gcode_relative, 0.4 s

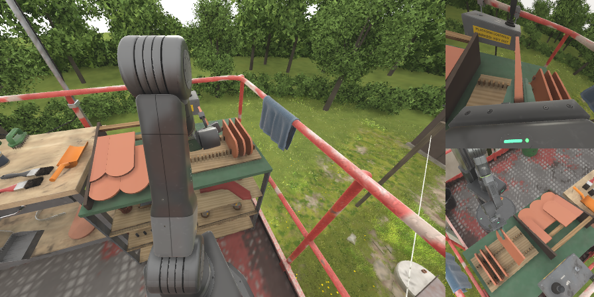R 567 -310 229, 87 -32 -37, -18 -92 36, 12. Base. Camera -94 -42 693, 67 -36 -65, -47 -88 0

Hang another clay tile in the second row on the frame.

G91 G1 X20.5 Y90.9 Z0.4 A-15.9 B4.2 C0.1 S0.0
